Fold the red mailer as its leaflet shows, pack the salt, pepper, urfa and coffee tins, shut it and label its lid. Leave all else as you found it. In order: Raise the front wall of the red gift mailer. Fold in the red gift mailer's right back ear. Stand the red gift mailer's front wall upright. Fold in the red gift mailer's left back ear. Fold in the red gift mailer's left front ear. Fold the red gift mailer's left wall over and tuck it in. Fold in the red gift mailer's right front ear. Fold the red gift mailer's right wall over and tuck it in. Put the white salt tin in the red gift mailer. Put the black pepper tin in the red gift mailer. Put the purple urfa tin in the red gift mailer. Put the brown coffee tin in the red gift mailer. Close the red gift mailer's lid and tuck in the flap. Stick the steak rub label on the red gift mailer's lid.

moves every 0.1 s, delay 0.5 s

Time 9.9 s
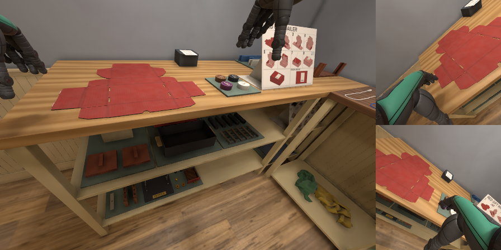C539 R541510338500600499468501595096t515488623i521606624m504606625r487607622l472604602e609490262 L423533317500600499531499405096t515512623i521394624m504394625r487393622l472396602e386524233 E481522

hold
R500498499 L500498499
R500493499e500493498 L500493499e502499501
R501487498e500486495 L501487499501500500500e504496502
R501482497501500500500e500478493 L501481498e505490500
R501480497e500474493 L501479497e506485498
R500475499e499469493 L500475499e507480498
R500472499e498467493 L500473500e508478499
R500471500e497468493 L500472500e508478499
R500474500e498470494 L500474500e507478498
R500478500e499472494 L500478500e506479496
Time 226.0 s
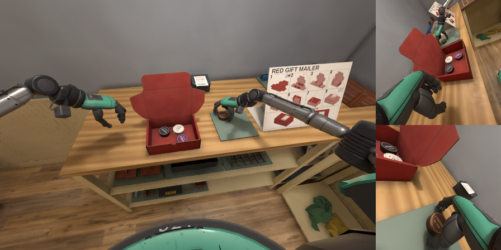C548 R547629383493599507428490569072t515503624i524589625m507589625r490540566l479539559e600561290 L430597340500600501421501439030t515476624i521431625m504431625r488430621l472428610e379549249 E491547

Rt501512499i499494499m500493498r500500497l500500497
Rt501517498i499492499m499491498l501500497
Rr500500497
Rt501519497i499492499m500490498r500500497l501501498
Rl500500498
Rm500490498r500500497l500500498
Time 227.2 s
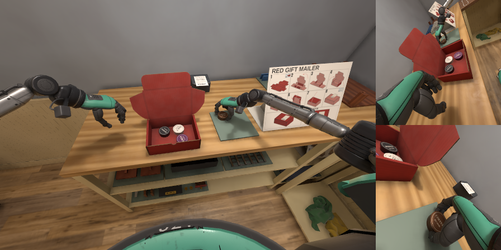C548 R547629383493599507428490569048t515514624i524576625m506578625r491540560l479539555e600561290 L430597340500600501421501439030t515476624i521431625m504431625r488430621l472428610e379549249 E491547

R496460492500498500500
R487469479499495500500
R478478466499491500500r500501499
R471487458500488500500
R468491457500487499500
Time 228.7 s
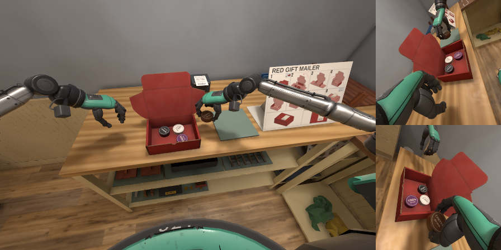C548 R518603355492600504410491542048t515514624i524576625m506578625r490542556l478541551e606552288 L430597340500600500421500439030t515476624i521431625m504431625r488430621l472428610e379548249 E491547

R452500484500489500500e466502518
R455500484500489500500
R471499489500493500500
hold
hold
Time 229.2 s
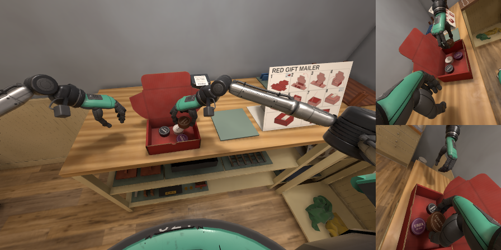C548 R493603346491600502403491523048t514514625i524575625m506578625r490543556l478541551e593557297 L430597340500600501421500439030t515476624i521431625m504431625r488430621l472428610e379548249 E491547

R502500500
hold
hold
R500514499
R500529499
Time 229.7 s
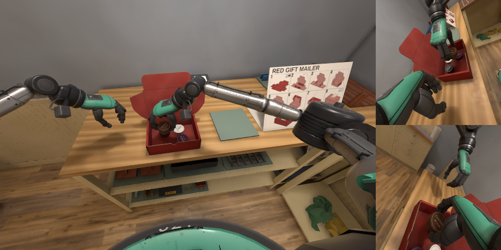C548 R476604340492600501401492509048t514514625i524575625m506578625r490543556l478541551e580558304 L430597340500600501421501439030t515476624i521431625m504431625r488430621l472428610e380549249 E491547

R500536499
R500534500500501500500
R501532500
R500530499
R500525499
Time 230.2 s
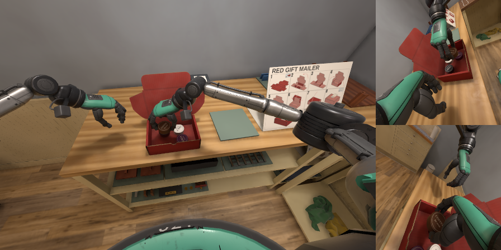C548 R476605340491600501401491510048t514514625i524575625m506578625r490543556l478541551e580559303 L430597340500600501421501439030t515476624i521431625m504431625r488430621l472428610e379549249 E491547

R500521500
R501516500
R500511500t501514498i500494499m500493499
R500506500t500505500i500498500m500497500
Rt500499500i500501500m500501500
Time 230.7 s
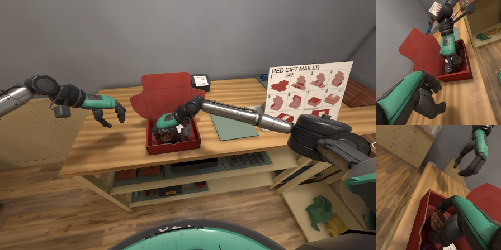C548 R476623339492600500401492510048t514514625i524575625m506578625r490543556l478541551e578566300 L430597340500600501421501439030t515476624i521431625m504431625r488430621l472428610e379548249 E491547

Rt500499500m500501500
Rt500498500i500502500m500502500
Rt500498500i500503500m500502500
Rt500494500i500507500m500505500r500499501l500499501
Rt501494500i500507500m500505500r500499502l500499504
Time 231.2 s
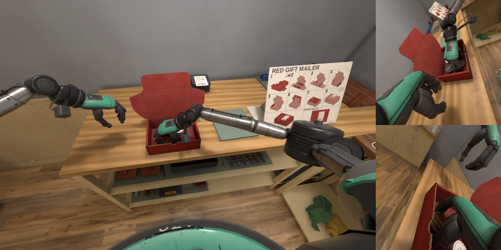C548 R476630339491600501401491510049t514513625i524576625m506578626r490543556l478541551e577569299 L430597340500600501421501439030t515476624i521431625m504431625r488430621l472428610e379548249 E491547

Rt501494500r500499505l500499503
Rr500499504l501499506
Rt501496500r500499506
Rt502497500r500499505l501499504
Rr500499504
hold
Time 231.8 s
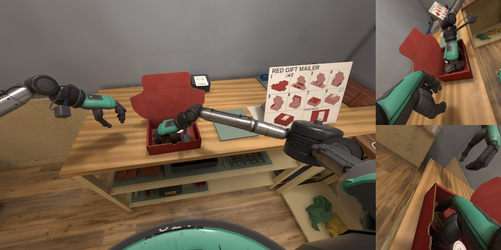C548 R476630339492600501401492510060t514509625i524583626m506584626r490542557l478541553e577569299 L430597340500600501421501439030t515476624i521431625m504431625r488430621l472428610e379549249 E491547

hold
Rt501500500
hold
R501498499t500501500
R501489499
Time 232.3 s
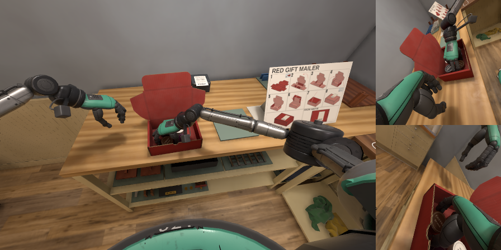C548 R476630339492600501401492510065t515506625i524585626m506585626r490540565l479539559e577569299 L430597340500600501421501439030t515476624i521431625m504431625r488430621l472428610e379549249 E491547

R500478500t500502500e505489505
R500471501t499503500
R500470500
R500468499
R499465500
R500463500
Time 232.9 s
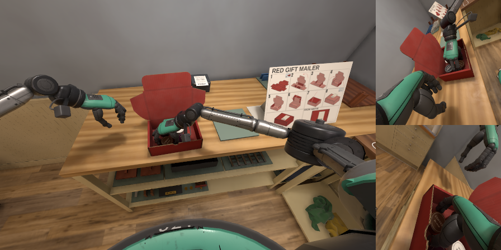C548 R477627339492600501401492510065t516506625i524585626m506585626r490540566l479539559e577569299 L430597340500600500421501439030t515476624i521431625m504431625r488430621l472428610e379549249 E491547

R500465500
R500477500
hold
hold
hold
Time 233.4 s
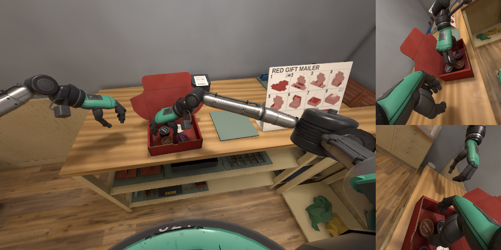C548 R476611339491600501401491510062t515508625i524585626m506585626r490540566l479539559e580562302 L430597340500600501421501439030t515476624i521431625m504431625r488430621l472428610e379548249 E491547

hold
Rt500497500i499504500m500502500r500500502
Rt500491501i499511501m500507501r499499515l501498506
Rt500484500i498515500m499514500r498514543l500502528
Rt500484498i498512499m498517499r494548552l496527546
Rt500489498i498509498m498513499r498559536l491561536
Rr499549511l493557514
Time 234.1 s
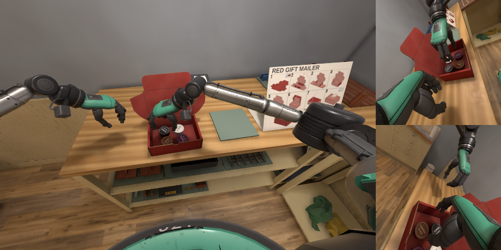C548 R476604339492600501401492510062t515508625i524585626m506585626r490540566l479539559e580559303 L430597340500600500421501439030t515476624i521431625m504431625r488430621l472428610e379548249 E491547

Rr502522500l497537494
Rr501511498
R504499501499501501500t500503501i500497501m500497500r500498499l501496502 L502497501499498500500
R517496504496506504500t500508501i500492501m500491500r500491499l500490505 L508488505499491500500
R531493507492512507500t500514501i500489501m500488500r500488500l500490504 L514479509498484501500
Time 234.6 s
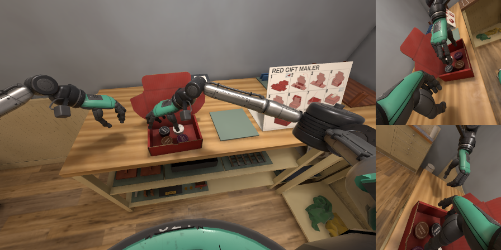C548 R476604339492600501401492510096t515490624i521603625m504604625r486581622l475567609e580559303 L430597340500600501421501439030t515476624i521431625m504431625r488430621l472428610e379548249 E491547

R539493509490515508500t500514501i500488500m500488500r500488500l500490502e536497482 L518474511498481501500
R540493509490515509500t500512500i500489500m500488500r500487500l500492501e535495481 L520473512498480501500e505490516
R539493509490515509500t500512500i500489500m500488500r500488500l500493500 L519474512498480501500
R538492509490515509500t500502500i501500500m500497500r500497500l500500501 L518474512498480501500
R538493509490515509500t500506500i500498500m500499500r500498500l500499500 L517474511498480501500
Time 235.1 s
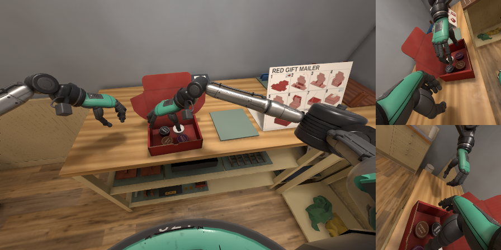C548 R479603340489599499401490513096t515491624i521601625m504602625r488599621l472596607e583559302 L432595340500600500424500435030t515476624i521431625m504431625r488430621l472428610e380548250 E491547

R538493508490514509500t500501500i500497500m500497500r500498500l500498500 L518474512499480501500
R539493508489514509500t500504500m500495500 L518474512499480501500
R539493508489515508500i500496500m500495500 L518474511498480501500
R539493509490515508500t500503500i500498500m500499500 L518474511498480500500
R537493509490515509500t501510499i500495500m500498500 L518474512498480500500
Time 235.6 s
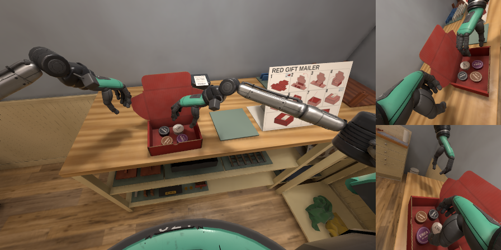C548 R498599344472595487411480542060t515510625i521585626m504584625r488582621l472584609e600557292 L440582346499600495450496413030t515476624i521431625m504431625r488430621l472428610e382544258 E491547

R535494510490515509500t500502500i500499500 L518474512498480501500
R532494512490515509500t500498500i500499500m500499500 L518474512498480501500
R526495516490514508500 L521476515498480501500
R520497520490514509500 L524480518498482501500
R513498525490515509500e498500503 L527490524499488501500e537485524
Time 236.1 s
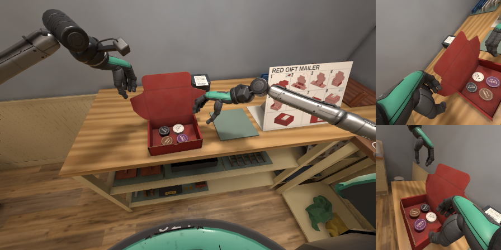C548 R516595348454587480429478567052t515514625i521581626m504580625r488580622l472582609e612554280 L449569352500600492484492402030t515476624i521431625m504431625r488430621l472428610e390540271 E491547

R507499528489515509500e495502507 L529500528500494500500
R501499532490515508500 L529507530500498500500
R497501534490515508500 L526510526
R494500536490515508500 L516506516
R493501536490515509500 L505502506
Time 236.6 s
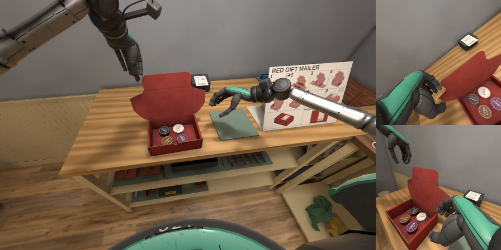C548 R531592356436574480452482586049t515515624i521579626m504579625r488580622l472582609e617551274 L460557360502599488518488402030t515476624i521431625m504431625r488430621l472428610e405532284 E491547

R493500536491515509500
R493500536491516508500
R493501536490516508500
R494501533491514508500e483497519
R496501520495509505500e490496512
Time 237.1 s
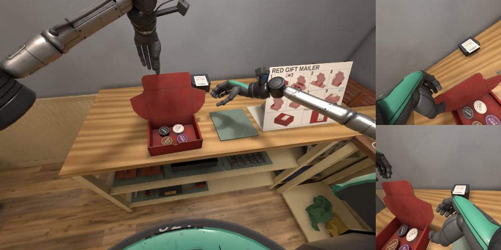C548 R531591372421560486479494598050t515515624i521579626m504579625r488580622l472582609e611555280 L472559372502599487524487404030t515476624i521431625m504431625r488430621l472428610e422529292 E491547

Re497497504
R500499500
R500499499
hold
hold
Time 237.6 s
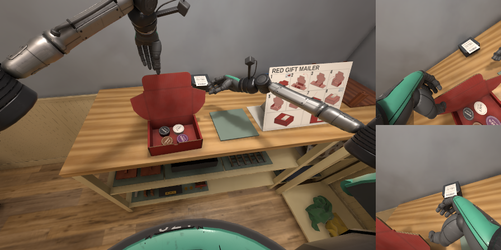C548 R527592391411546499504510599050t515515624i521579626m504579625r488580622l472582609e602557290 L472559372502599488524488404030t515476624i521431625m504431625r488430621l472428610e422530293 E491547

R499500500 L501501501
R493500499 L502508505
R487500499499500500500 L504517508499500500500
R483500499 L503523505
R483499500 L502525501
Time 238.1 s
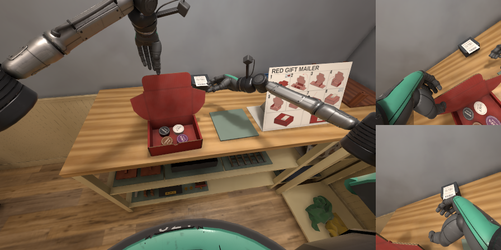C548 R527592393411545502507511599050t515515624i521579626m504579625r488580622l472582609e601556291 L472559372502599488523488404030t515476624i521431625m504431625r488430621l472428610e422530293 E491547

R482500499500501499500 L500525498
R483500499 L500523496
R489499499 L500514497
hold
hold
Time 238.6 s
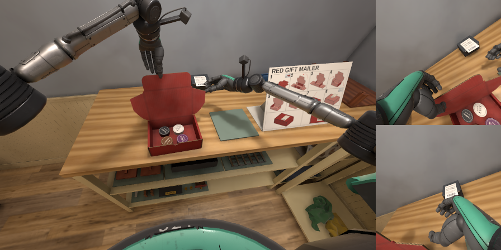C548 R522592393410545501507512599050t515515624i521579626m504579625r488580622l472582609e600556293 L474565375502599487523487404030t515476624i521431625m504431625r488430621l472428610e424532293 E491547

Lt500498500i500502500m500503500r500503500l500503500
L500500499t500496500i500505500m500505500r500505500l500505500
Lm500505500r500505500l500506500
Lt500496500i500505500m500505500r500505500l500506500
Lt500497500i500505500m500505500r500505500l500506500
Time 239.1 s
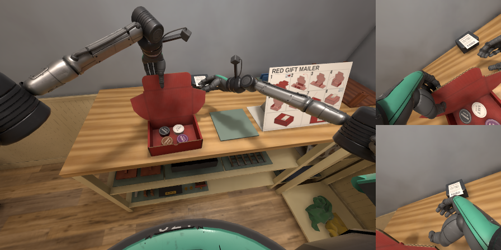C548 R516592393411545502508512599050t515515624i521579626m504579625r488580622l472582609e598555295 L474574374502599487523487404030t515476624i521431625m504431625r488430621l472428610e422537293 E491547

Lt500497500i500505500m500505500r500505500l501506500
Lt500497500i500505500m500505500r500505500l501506500
Lt500496500i500505500m500505500r500505500l500506500
Lt500496500i500505500m500505500r500505500l500506500
Lt500496500i500505500m500505500r500505500
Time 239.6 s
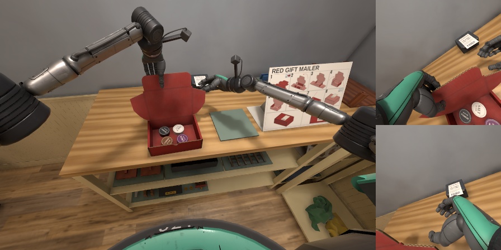C548 R516592393411545502508512599050t515515624i521579626m504579625r488580622l472582609e598555294 L474574373502599487523487404020t515471624i521436625m504437625r488436622l472435610e422537293 E491547

Lt500496500i500506500m500505500r500505500
Lt500496500
Lt500495499i499503499m500501499r500505500l500504500
Lt501484494i499508496m500504497r500503499l500505500
L500500500t503473488i499513494m500507496r501505498
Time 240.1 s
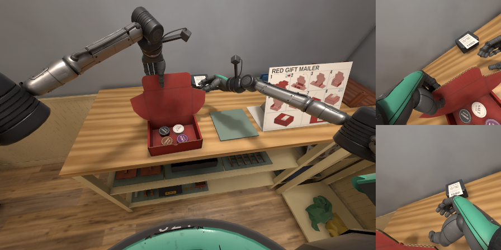C548 R516592393411545502508512599050t515515624i521579626m504579625r488580622l472582609e598555294 L474574373502599487523487404007t515466624i521444626m504445625r488444622l472444610e422537292 E491547

Lt504470485i499513493r501506497l501503499
Lt504470485i498514493m501508496r501505498l502503498
L501502500t503470486
L501503500
L500504499m500507497l501502499
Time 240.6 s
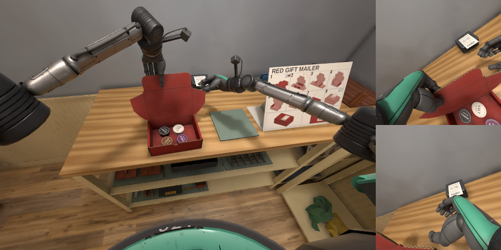C548 R516592393411545502508512599050t515515624i521579626m504579625r488580622l472582609e598555294 L474574373502599487523487404000t515464624i521450625m504449625r487449622l472449610e422537293 E491547

hold
hold
hold
R502498490504500501500 L501504493504500501500
R504496481508500502500 L503504487507500501500e484504494
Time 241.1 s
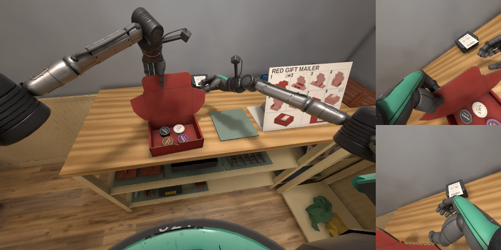C548 R516592393411545502508512599050t515515624i521579626m504579625r488580622l472582609e598555295 L474574374502599487523487404000t515463624i522451625m504450624r487450622l472450609e422537293 E491547

R506497477 L502505487506499501500e486502495
R505498480
R504499482 L500506499
R501500482t499497500
R496500480500500500500t499496500
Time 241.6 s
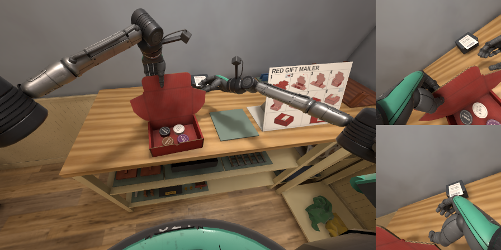C548 R517591390411544503508509599049t515515624i521579626m504579625r488580622l472582609e599555293 L474574372502600491522491403000t515462624i522451625m503450625r487450622l472450609e421538292 E491547

R491499479
R486499480t500495500
R482499482t500494500 Lt504470486i498513494r501505497
R477500487t500493501
R475500492t501492501
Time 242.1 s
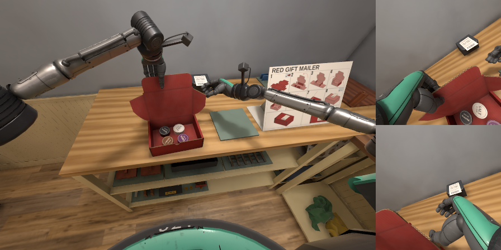C548 R519590380410544505508505599048t515516624i521579626m504579625r488580622l472582609e608552287 L474573370501600495523495403000t515463624i522451625m503450625r487450622l472450609e417537291 E491547

R475500499t501494500
R476500504
R479501509
R482501511t502500500
R487501512t502501500
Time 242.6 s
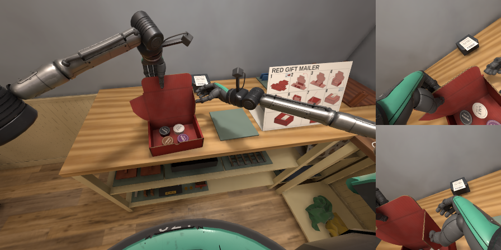C548 R511590372410544505508505600050t514514624i521579626m504579625r488580622l472582609e610552285 L474573370501600495523495403000t515463624i523451625m503450625r487450621l472450609e417537291 E491547

R490500512t502502501
R493500512t503503501
R495500510t503504501
R497501508t503505500 Li496514494r501504498l502502499
R498500505t502506500
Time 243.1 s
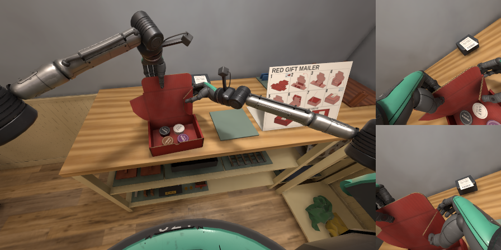C548 R500590374410543505508505600054t514510624i521579626m504579625r488580622l472582609e603558289 L474573370501600495523495403000t516463624i524451625m503450625r487450621l472450609e417537291 E491547

R499500503t502506499
R501500501t502507499
R504500495t502507499 Li500514493l502501500
R509499488t502507500
R516499483t501506500
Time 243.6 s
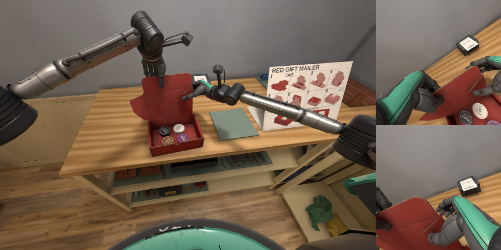C548 R497590378410544505508505600054t515510625i521579626m504579625r488580622l472582609e599559292 L474573370501600495523495403000t515462624i521450625m503450625r488450621l473450609e417537291 E491547

R523499484 Li493515493l499501500
R528500490e521483486 Li492516492
R529500497t500501500
R527500504t499499500 Li498515493l501502499
R522501508t499497500
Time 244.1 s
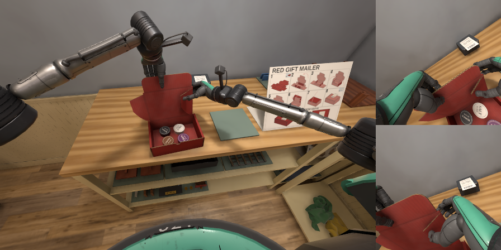C548 R500590375410544505508505600049t516516624i521579626m504579625r488580622l472582609e601559291 L474574370501600495523495403000t517463624i527451625m503450625r488450621l474450609e417537291 E491547

R514501508t499496500
Rt499497500
hold
hold
hold
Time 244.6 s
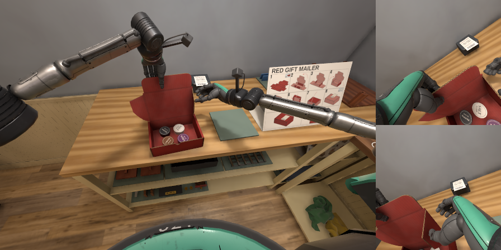C548 R513590373410543505508505600046t516518624i521579626m504579625r488580622l472582609e610552285 L474574370501600495523495403000t515462624i521450625m503450625r488450621l473450609e417537291 E491547

L500502500
L500500500t503477490i500511495m501506497r500503498l500501500
L500499500t501492498i500504499m501502499r500501499
R500499500 Lt500501500i500499500m500499500r500499500l500499500
Lt500501500l500498500
Lt500501500i499498500m499498500r500498500
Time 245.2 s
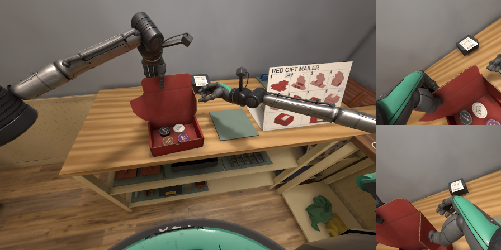C548 R515590374410543505508505600050t515515624i521579626m504579625r488580622l472582609e610548285 L474574370501600495523495403000t515462624i520450625m503450625r488450621l472450609e417537291 E491547

Lt500502500i499498500m500498500r500497500l500497500
Lt500505500i500493500m500493500r500493500l500494500
Lt500510500i501486500m500487500r500488500l499485500
Lm500487500l500486500
Lt500504500i501492500m501492500r500491500l500492500
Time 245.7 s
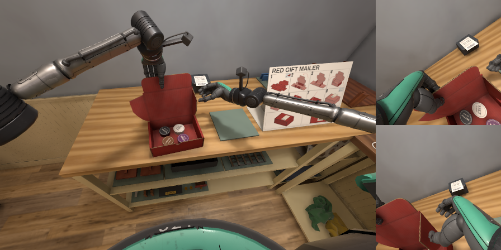C548 R515590374410543505508505600050t515515624i521579626m504579625r488580622l472582609e610548285 L474574370501600494523494403001t515464624i520448626m503448625r487449621l472449610e417537291 E491547

Ll501495499
hold
R502499500 L500498500l500498500
R510496502 L500489500
R521493505500499499500 L500479499
